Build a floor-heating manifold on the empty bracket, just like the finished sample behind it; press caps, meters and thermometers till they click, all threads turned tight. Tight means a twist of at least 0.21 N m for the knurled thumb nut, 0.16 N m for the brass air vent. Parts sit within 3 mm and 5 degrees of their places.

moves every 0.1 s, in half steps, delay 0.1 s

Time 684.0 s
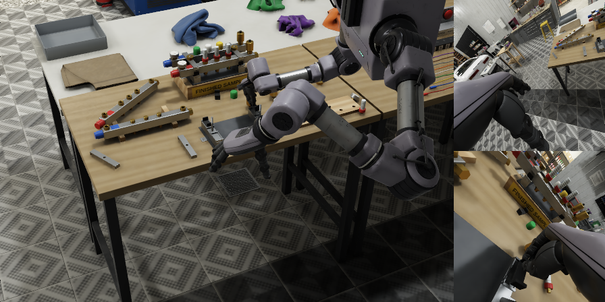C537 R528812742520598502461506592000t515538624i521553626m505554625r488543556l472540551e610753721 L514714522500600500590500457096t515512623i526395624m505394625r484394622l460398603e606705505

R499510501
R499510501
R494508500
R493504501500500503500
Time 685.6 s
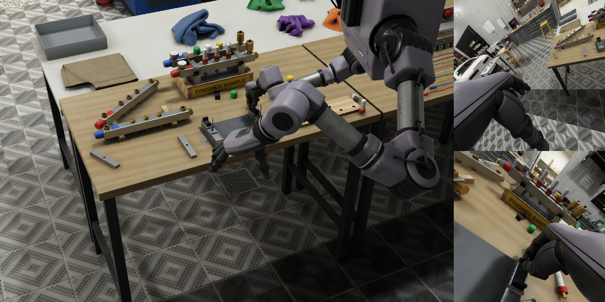C537 R528815742497600506460493591000t515538624i521553626m505554625r488543556l472540551e620751719 L514714522500600500590500457096t515512623i526395624m505394625r484394622l460398603e606705505

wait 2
R499502499t501509497i500495498m500497499
Rt500501500i500499500m500499500
Rt500499500i500501500m500501500
hold
Rt500499500i500501500m500501500
Ri500501500m500501500
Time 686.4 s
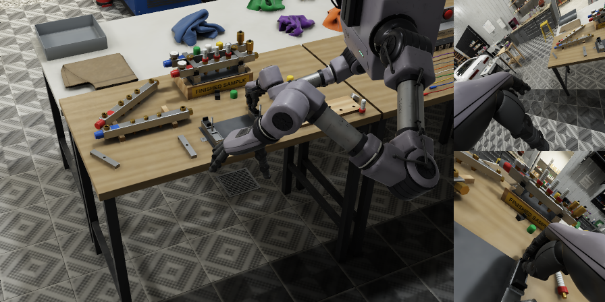C537 R528815742497600506460493591003t514537624i521555626m505555625r488543556l472540551e620751719 L514714522500600500590500457096t515512623i526395624m505394625r484394622l460398603e606705505

R500498500t501495500i500505500m500505500
R500492500t501493500i501507499m500506500r500498504l500498504
R500478500r500499505l500499504
R496464504t500499500i500503500r500499505l500499505
R483458514500504500500t500502500r500499506l500499504
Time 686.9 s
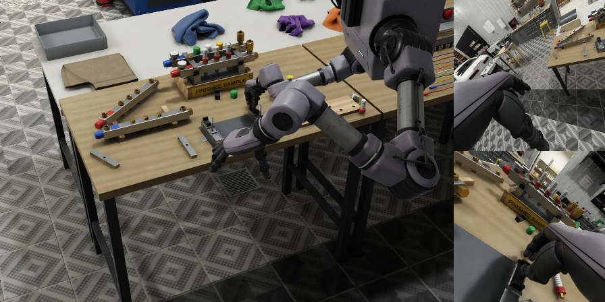C537 R528812742497600506460493591016t515530624i522561625m505561625r488541560l473539555e620751720 L514714522500600500590500457096t515512623i526395624m505394625r484394622l460398603e606705505

R468458527500508500500t500499500i500503500m500503500r500499505l500499504
R448470541500512500500
R437488556501516499500r500500502
R426500564501518499500
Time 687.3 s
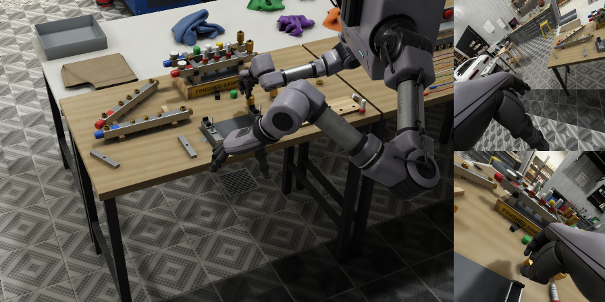C537 R520805749497600506466493594019t515530624i522564625m505564625r489540565l473538559e614750726 L514714522500600500590500457096t515512623i526395624m505394625r484394622l460398603e606705505

R420506567500520500500
R421508566500520500500
R426510564500520500500
R431512559500516500500
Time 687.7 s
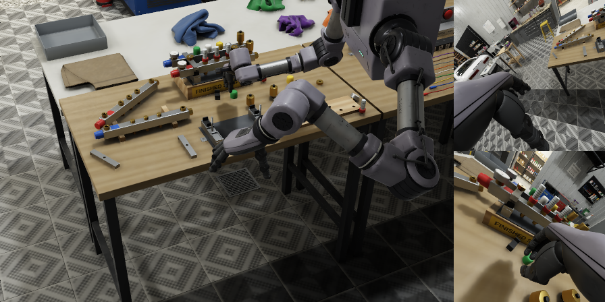C537 R504807763499600506480494598020t515530624i522565625m505564625r489540566l473538559e594750730 L514714522500600500590500457096t515512623i526395624m505394625r484394622l460398603e606705505

R444512549501512501500
R466512529503508500500
R485510513501506499500
R494506503500502500500
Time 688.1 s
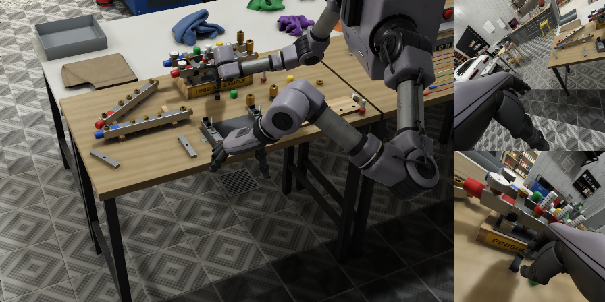C537 R494809772500600506488494599020t515530624i522565625m505564625r489540566l473538559e578748729 L514714522500600500590500457096t515512623i526395624m505394625r484394622l460398603e606705505

hold
hold
hold
hold
hold
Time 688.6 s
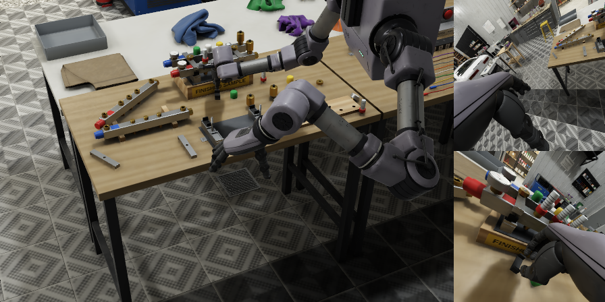C537 R493809772500600506488494599020t515530624i522565625m505564625r489540566l473538559e576748729 L514714522500600500590500457096t515512623i526395624m505394625r484394622l460398603e606705505

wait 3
R501508501
R501518501i500499500m500499500
R501534501t500501500
R501548501t500504499m500498499r500500499
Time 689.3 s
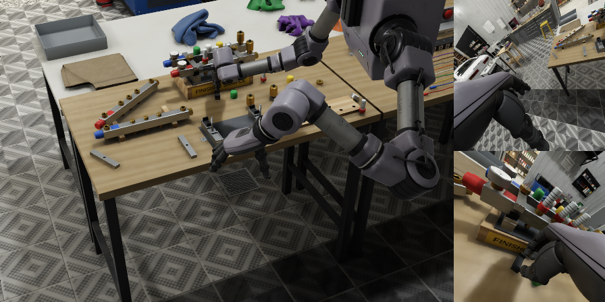C537 R494812772500600506488494599020t515529624i522564625m505564625r489540566l473538559e576748728 L514714522500600500590500457096t515512623i526395624m505394625r484394622l460398603e606705505

R503552500t500500501m500499500r500499500
R501544499t500502500i500496500m500496500
R500526500t500502501
R500514500t500504500i500496500m500496500
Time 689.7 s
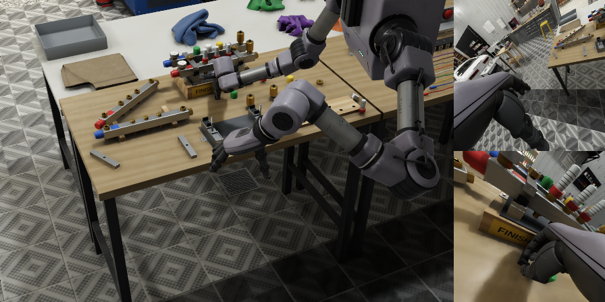C537 R494822772500600506488494599015t515531624i522562625m505561625r489539566l473538559e573749724 L514714522500600500590500457096t515512623i526395624m505394625r484394622l460398603e606705505

Rt500504500i500496500m500496500r500501500
Rt500505500i500496500m500496500
Rt500504500i500495500m500496500
Rt500504500i500495500m500496500
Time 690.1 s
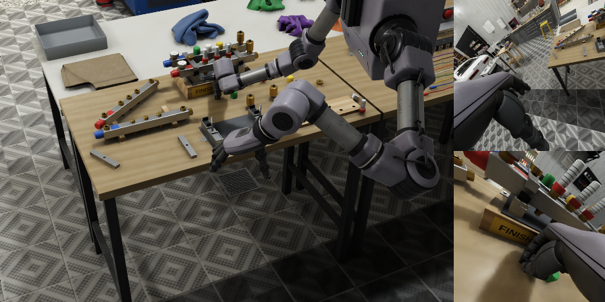C537 R494823772500600506488494599006t515536624i521557625m505556625r489540566l473538559e572749724 L514714522500600500590500457096t515512623i526395624m505394625r484394622l460398603e606705505

Rt500499500i500495500m500495500
Rt501505498i500498499m500499499
Rt501512496i500496498m500497498r500500497l500500498
Rt502519493i500494497m500495496
